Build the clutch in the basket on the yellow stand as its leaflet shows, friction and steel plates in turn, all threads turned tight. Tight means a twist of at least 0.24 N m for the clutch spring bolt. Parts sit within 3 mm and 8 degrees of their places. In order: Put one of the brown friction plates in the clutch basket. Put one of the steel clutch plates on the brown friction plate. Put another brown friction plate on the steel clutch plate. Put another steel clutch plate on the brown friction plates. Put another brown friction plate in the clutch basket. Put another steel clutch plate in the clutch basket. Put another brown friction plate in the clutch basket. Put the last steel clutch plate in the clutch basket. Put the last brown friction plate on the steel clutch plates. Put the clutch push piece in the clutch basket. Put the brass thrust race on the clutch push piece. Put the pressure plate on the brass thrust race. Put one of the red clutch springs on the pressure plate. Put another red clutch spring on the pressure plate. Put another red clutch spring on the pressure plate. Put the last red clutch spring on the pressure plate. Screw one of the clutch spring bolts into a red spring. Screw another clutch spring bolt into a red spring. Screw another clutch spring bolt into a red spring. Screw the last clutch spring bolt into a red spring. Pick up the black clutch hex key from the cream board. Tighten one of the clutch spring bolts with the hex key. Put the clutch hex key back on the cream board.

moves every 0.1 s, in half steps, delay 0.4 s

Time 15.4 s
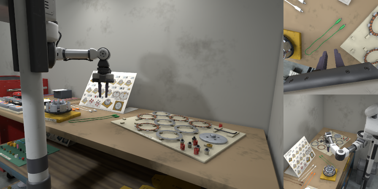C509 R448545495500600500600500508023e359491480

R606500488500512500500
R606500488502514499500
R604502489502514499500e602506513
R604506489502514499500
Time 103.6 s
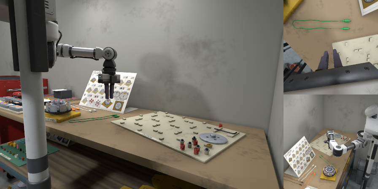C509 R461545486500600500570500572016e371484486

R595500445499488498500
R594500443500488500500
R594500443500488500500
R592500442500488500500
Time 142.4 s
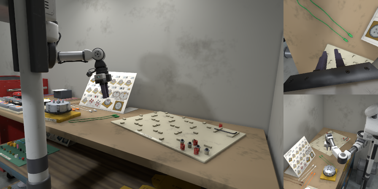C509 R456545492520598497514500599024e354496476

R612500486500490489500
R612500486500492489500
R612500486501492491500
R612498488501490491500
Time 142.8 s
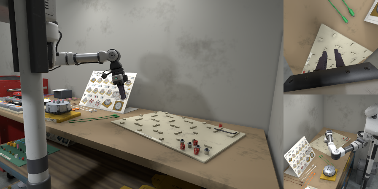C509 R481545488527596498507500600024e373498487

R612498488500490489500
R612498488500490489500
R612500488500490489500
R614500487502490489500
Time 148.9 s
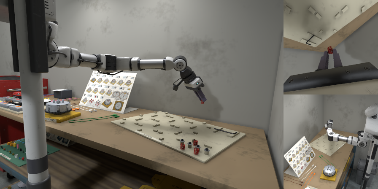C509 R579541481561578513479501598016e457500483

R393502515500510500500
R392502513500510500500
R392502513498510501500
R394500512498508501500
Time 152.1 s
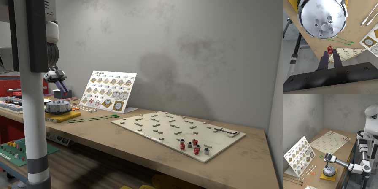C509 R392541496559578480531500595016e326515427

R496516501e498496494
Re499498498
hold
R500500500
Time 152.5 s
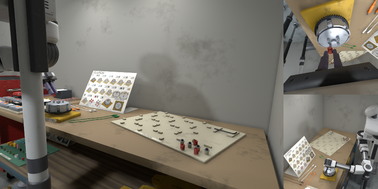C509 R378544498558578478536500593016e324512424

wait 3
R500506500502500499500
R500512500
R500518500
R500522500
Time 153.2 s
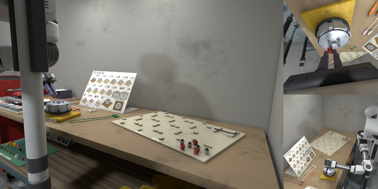C509 R378545498558579478536500593016e324511424

R500524500
R500524500500500500510
R500514500500500500505
hold
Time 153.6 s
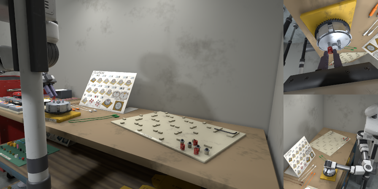C509 R378548498558579479536499593016e324512423

hold
hold
hold
hold
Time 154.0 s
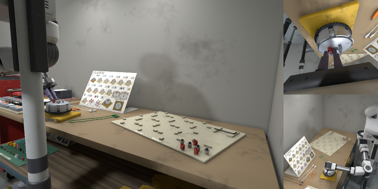C509 R378552498558579479536499593016e325515423

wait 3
R498492501
R498482501
R500468500
R508462499
R540466501501500504500
R579476502503500508504
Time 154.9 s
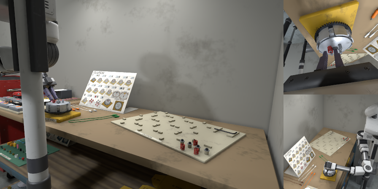C509 R377551498558579479536499593021e325514423

R600488501503500509500
R606498499505498509500
R606500494505498507500
R607500490503500508500
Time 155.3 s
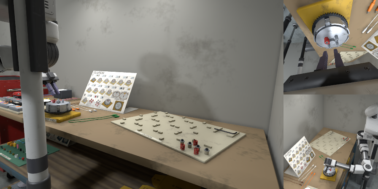C509 R381544498557579479535499594021e324511424

R606502488503500509500
R605502486503498509500
R604500482505498507500
R603500478505498507500
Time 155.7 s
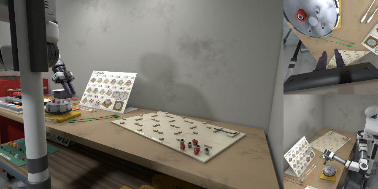C509 R406543497551584482535499594025e326509433

R604502476503498508500
R603502472503500508500
R599500469503500509500
R598500465503498509500
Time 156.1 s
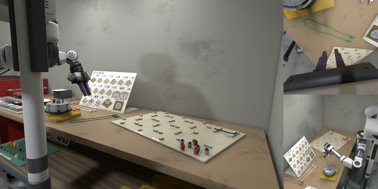C509 R429543494545588485534499594025e332505447

R599500461505498509500
R597500455505498507500
R593502452503498508500
R591502451503500508500
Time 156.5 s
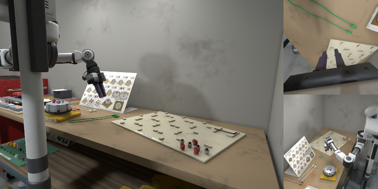C509 R452543488538591487534500594025e343499465

R589500447503500509500
R588500443503498509500
R587500440503498509500
R584500436503498508500
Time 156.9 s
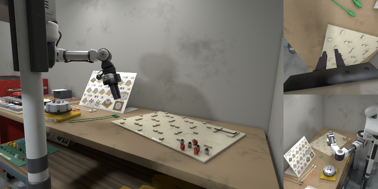C509 R470544480533594489532499595025e361492481

R580500433503500508500
R580500431503500509500
R576500428503498509500
R573500425503498508500
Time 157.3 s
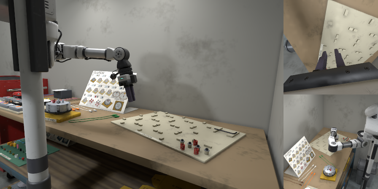C509 R490544468526596491532500595025e387486492

R570500422505500507500
R569500418503500508500
R566500417503498509500
R564500416503498509500
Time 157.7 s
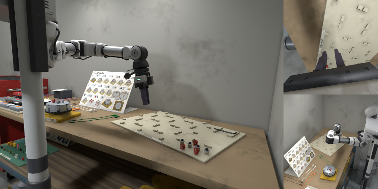C509 R510544451519598494531500595025e415481495

R563504414503498508500
R558510414503500508500
R553526416503500508500
R546544420503498508500
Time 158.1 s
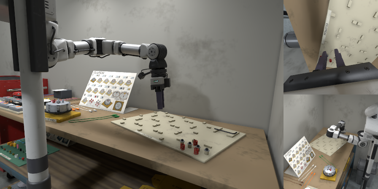C509 R523544435513599496530500595025e442478489

R537564436503498508500
R524574455503500508500
R513566476
R504548492501500502500
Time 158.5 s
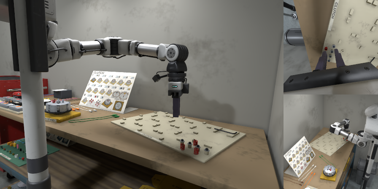C509 R537548414505600498529500596025e465478476

R500526500
hold
hold
hold
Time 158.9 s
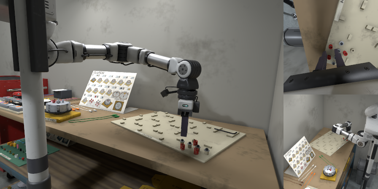C509 R542562406500600500529500596025e477486467

hold
R498514501
R496530501499498498500
R496532501
R496526501
R498522501
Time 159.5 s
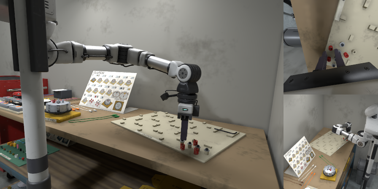C509 R542564406500600500529500596025e478488466

R500518500
hold
R500502500
R500500500500500500495
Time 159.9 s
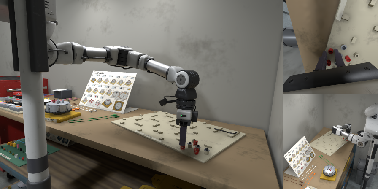C509 R541571406501600500528500596025e478491467

hold
hold
hold
R500500500500500500495
hold
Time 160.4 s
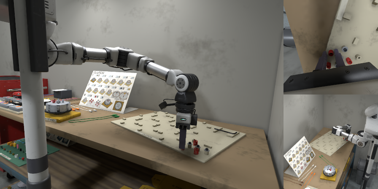C509 R541573406501600500528500596025e478492467

R500500500500500500495
hold
R500500500500500500495
hold
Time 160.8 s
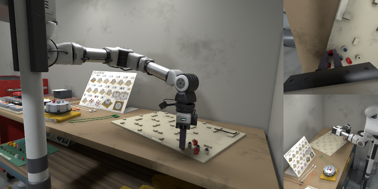C509 R541573406501600500528500596016e478492467

hold
R500478500
R498454501
R494426508
R488410519
R475406538
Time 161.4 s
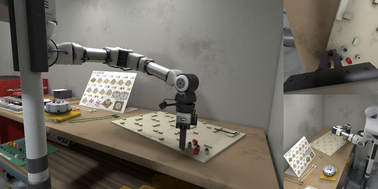C509 R541573406501600499528500596015e478492467

R464416553500502500500
R454434567
R446450576501502502500
R440470581
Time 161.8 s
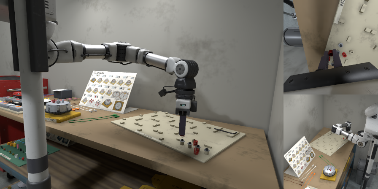C509 R540558408501600500528500596015e475484469

R434486583
R429496582e405506549
R429500580499502503500e404504540
R426502579e401500533
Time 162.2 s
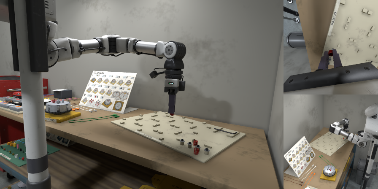C509 R530543422502600500529500596015e460475479

R426500577e396500529
R423500576
R420500575500502500500
R419500571
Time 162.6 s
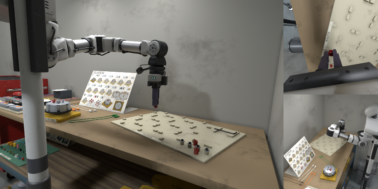C509 R515542440501600500530500595015e440474489

R416500568
R415500564
R412500563501502502500
R411500561
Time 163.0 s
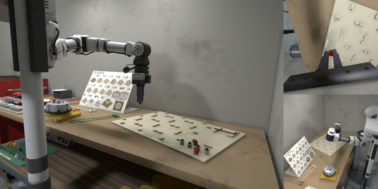C509 R498541456501600499531500595015e416475494

R410500557e392510470
R407500556500500500500e396514463
R406500552
R405500550500502500500
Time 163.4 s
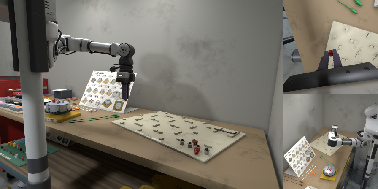C509 R479541471501600500532500595015e391475492

R404500547
R402500545
R400500542
R400500540499502503500
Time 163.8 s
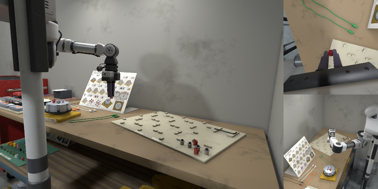C509 R459541483501600500532500595015e368477484

R398500536
R398500534
R396500530e446514430
R396500529500502500500
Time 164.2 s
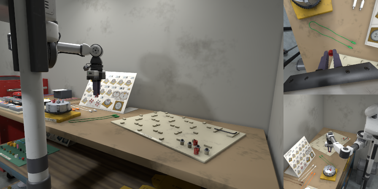C509 R437541492501600500533500594015e349479470

R395500527
R395500522
R397502520
R404508517
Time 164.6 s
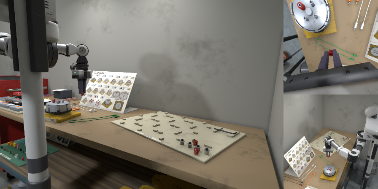C509 R414541500500600499534500594015e336481455

R417514512501502502500
R450520507
R482522502
R496514501
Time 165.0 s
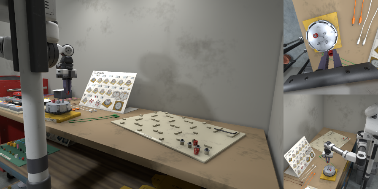C509 R391542504501600499535500594015e328483440

hold
R500500500
hold
hold
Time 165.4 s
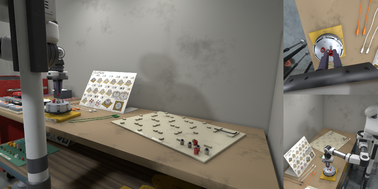C509 R380545506500600499536501593015e326486434

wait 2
R503506501502500499500
R503512501504500499500
R502518499
R500522500
R500524500
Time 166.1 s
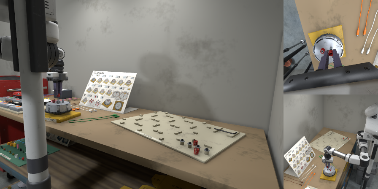C509 R379546506500600499536500593015e326486434

R500530500500500500510
R498528501498500501506
hold
R500506500500500500500
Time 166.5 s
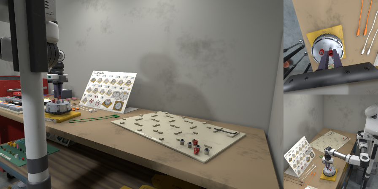C509 R380549506500600501536499593015e325488434

R500506500
hold
hold
hold
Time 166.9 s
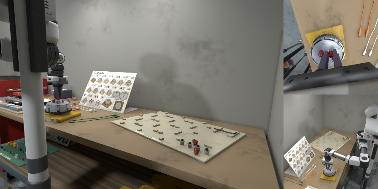C509 R380552506500600501536499593019e325489434

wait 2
R500476500
R506454500
R541456496500498500500
R578472493500496500503
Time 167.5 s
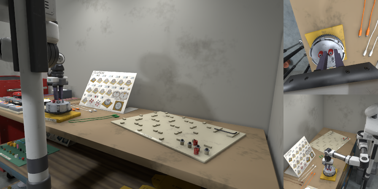C509 R380553506500600501536499593021e325489434

R600488490500496500500e526494561
R605498484500494500500e529500564
R605500480500494500500
R605498478500496500500
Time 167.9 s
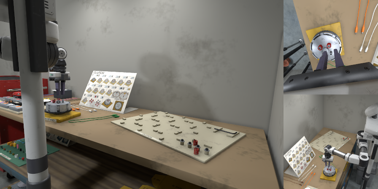C509 R386545505500600501535499594021e326486436

R603500474500496500500
R602500470499494498500
R602500466499494498500
R602500464
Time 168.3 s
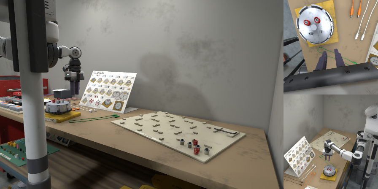C509 R409544502500600501531499595024e333484450

R599500461500496500500
R597500457500494500500
R597500455500494500500
R596500453
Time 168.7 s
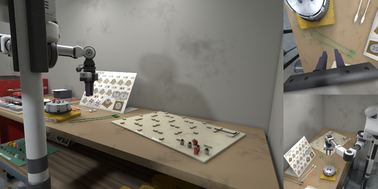C509 R431544496500600501527499596024e344482465

R593500452499496498500
R593500450499494498500
R591500446500494500500
R591500445500496500500e604502535
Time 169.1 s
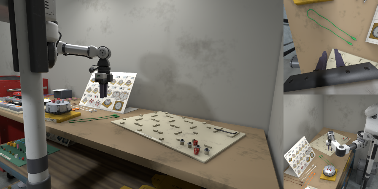C509 R453544486500600501524499597024e361480479

R590500443499496498500
R590500443499496498500
R589500441500496500500
R587500440500494500500
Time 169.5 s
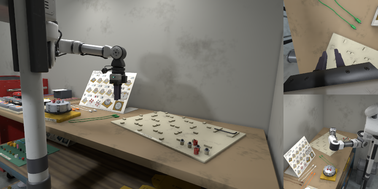C509 R473544475500600501520499598024e382478490

R586500438500494500500
R586500438499496498500
R586500438499496498500
R586500438500494500500
